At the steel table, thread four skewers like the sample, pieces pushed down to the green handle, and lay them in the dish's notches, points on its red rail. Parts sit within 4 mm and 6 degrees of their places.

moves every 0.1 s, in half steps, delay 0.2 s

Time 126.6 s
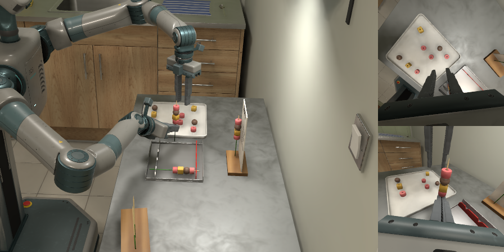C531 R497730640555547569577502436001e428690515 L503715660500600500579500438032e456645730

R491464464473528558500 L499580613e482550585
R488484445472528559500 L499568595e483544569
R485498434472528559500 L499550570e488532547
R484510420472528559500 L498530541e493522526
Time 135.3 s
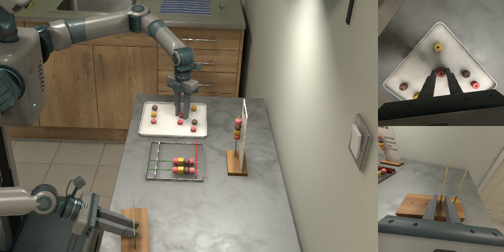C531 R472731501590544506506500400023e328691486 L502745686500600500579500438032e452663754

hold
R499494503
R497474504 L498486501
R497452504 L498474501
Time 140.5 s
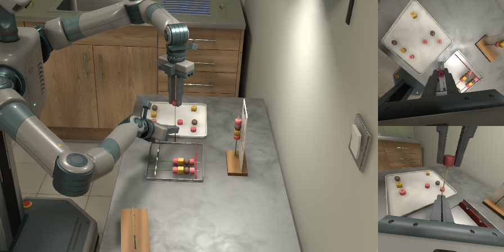C531 R497733641556543571578499438001e427693515 L496704639500600500578500438022e457640715

hold
hold
L497488504
L497468504
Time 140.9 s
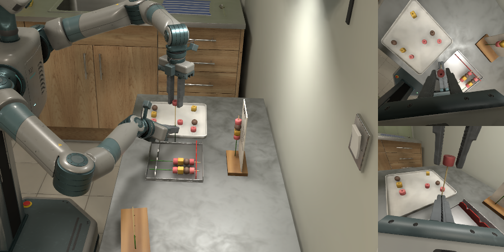C531 R497733641556544570578500438001e427693515 L496705639500600500578500438032e457640715

L499460503
L498468501
hold
hold
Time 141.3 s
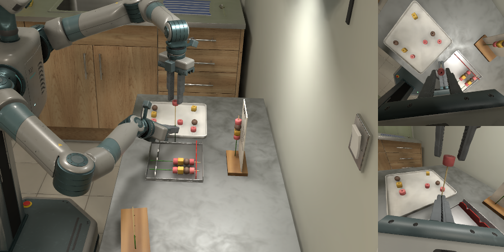C531 R497733641556544570578499438001e427693515 L496701639500600500578500438032e457638715

hold
L497498504500500500477
hold
hold
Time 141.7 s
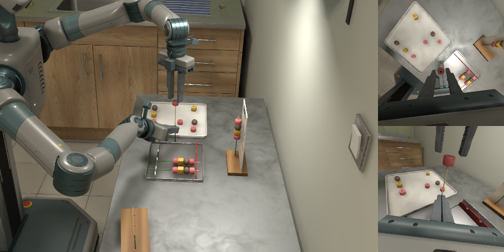C531 R497733641556544570578499438001e427693515 L496700639500600500578500438032e456637714

hold
L498502501
L498514501
L498528501e504514498
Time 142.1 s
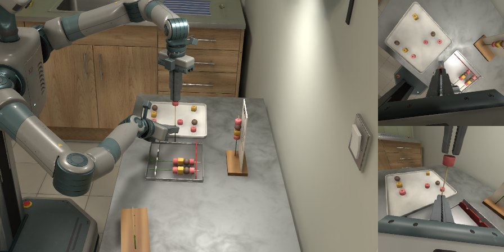C531 R497733641556544570578499438001e427693515 L496700639500600500578500438007e456637714

L499536503e504516500
L499540503
L500544504
L500546504
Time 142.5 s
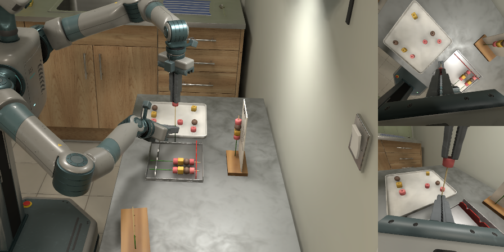C531 R497733641556543570578499438001e427693515 L495702639501600500578499438007e456638714

L500544504
L500542504
L500540504
L499536503
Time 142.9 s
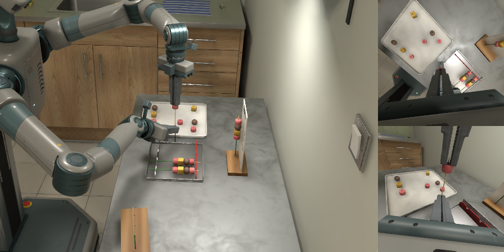C531 R497733641556544570578499438001e428693515 L495704639501600500578499438007e457639715

L499534503
L499532503
L497532504
L500536504
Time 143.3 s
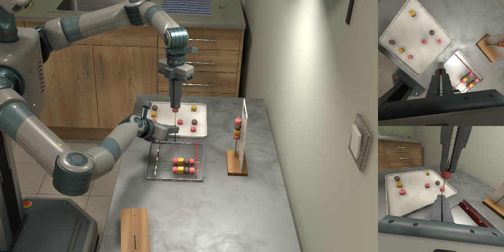C531 R497733641556544570578499438001e428693515 L496708639501600500578499438007e457641715

L500540504
L500544504
L500548504
L500550504
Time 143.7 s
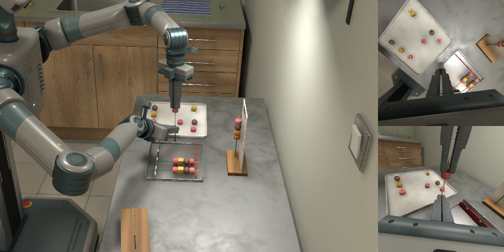C531 R497733641556544570578499438001e428693515 L496708639501600500578499438007e458641715

R498500501501500502500 L500554504
L500556504
L500558504
L500558504
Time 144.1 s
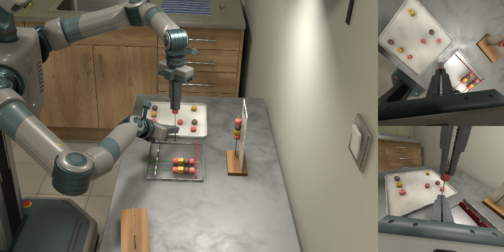C531 R497733641556544570578499438001e428693515 L496709638501600499578499438007e458642715

L500560504
L501562506
L499562507
L499564507
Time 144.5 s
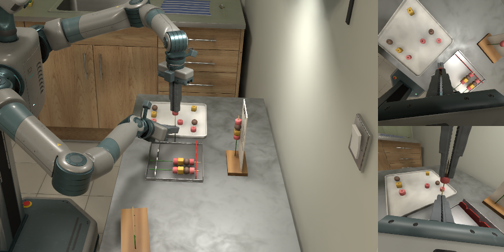C531 R497733641556544570578500437001e428693515 L496711638501600499578499438007e458643715

L499564507
L500566504
L500566504
L500566504
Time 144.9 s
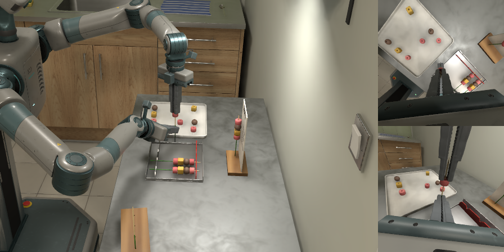C531 R497733641556544570578500437001e428693516 L496713638501600499578499438007e458645715

L501568506
L499566507
L499564507
hold
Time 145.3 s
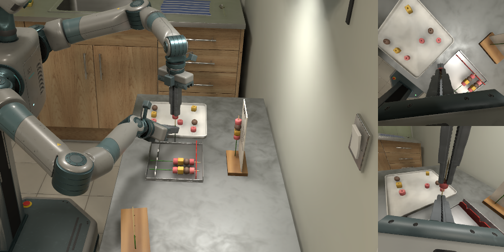C531 R497733641556544570578500437001e428693515 L496715638501600499578499438007e459646715

hold
hold
hold
hold
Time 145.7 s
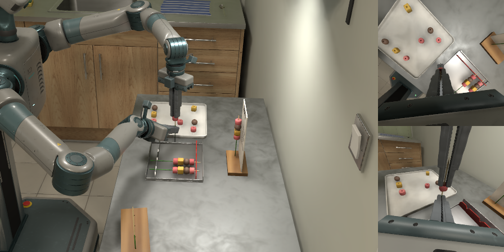C531 R497733641556544570578500437001e428693516 L496717638501600499578499438007e459647716

hold
hold
L498544505
L500548504
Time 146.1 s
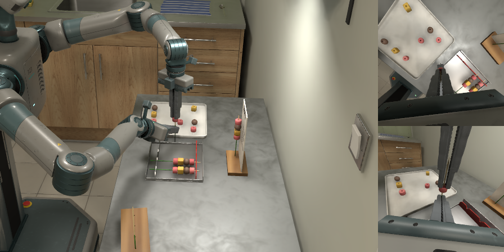C531 R497733641556544570578500437001e428693515 L496718638501600499578499438007e459647716

L498552505
L499556507e506526499
L499560507e506526499
L501562506
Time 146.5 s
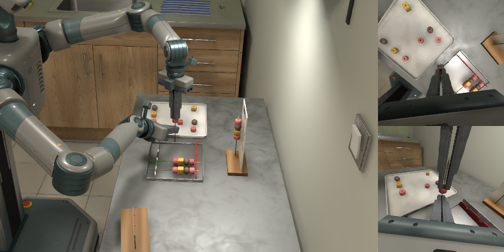C531 R497733641556544570578500437001e428693515 L496719638501600499578499438007e459648716

L501560506
hold
hold
L499544507
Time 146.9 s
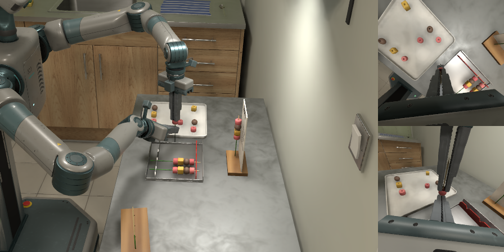C531 R497733641556544570578500437001e428693516 L496721638501600499578499438007e459648716

L498516505
L498490505501500502500
L498484505
L498482505
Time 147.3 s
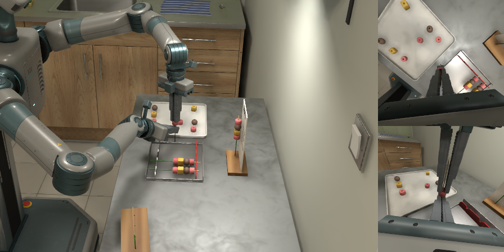C531 R497733641556544570578500438001e428693515 L496722638500600500578500438007e460649716

hold
hold
hold
L498500501
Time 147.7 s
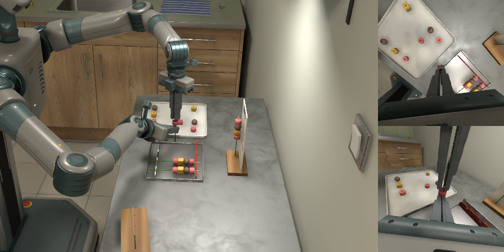C531 R497733641556544570578500438001e427693515 L496720639500600500578500438007e459648716

L507500514500500500521
L525498537
L526502565500494500500
L504510592500484500500e490500579
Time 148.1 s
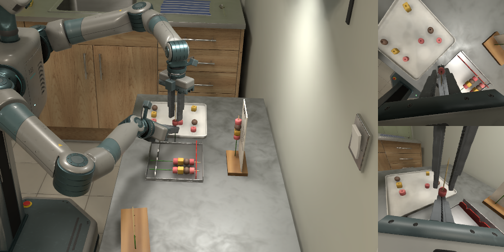C531 R497733641556544570578500438001e427693515 L496720639500600500578500438027e459647716

L471522607500472500500
L441530615500464500500
L424538617500460500500
L417540616500460500500
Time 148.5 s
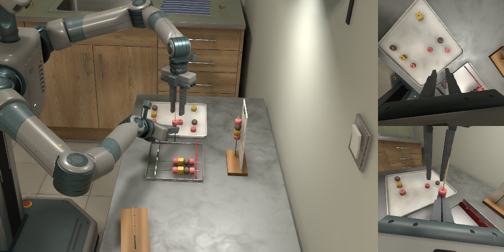C531 R497733640556544570578500438001e427693515 L497722654500600500584500446028e458647727

L416540614500458500500
L415540612501458502500e455512615
L423534601501462502500e453506602
L437528583501470502500
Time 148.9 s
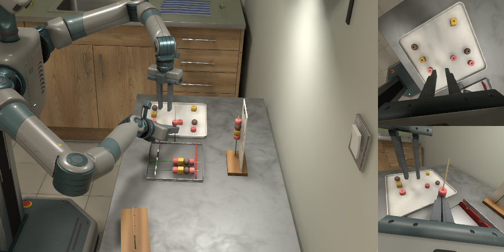C531 R497733640556544570578500438001e427693515 L483729673501600500594499467028e452649749

L456518556499480503500
L475512531
L490504512501496502500
hold
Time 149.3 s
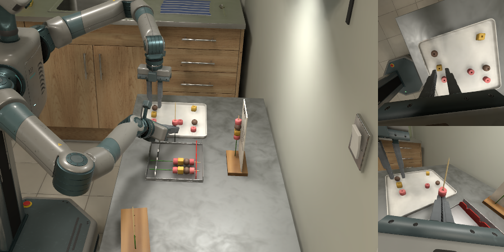C531 R497733641556544570578500438001e427693515 L474733685501600500598499482028e444649764

hold
hold
L498522501500498500500
L497546499500496500500
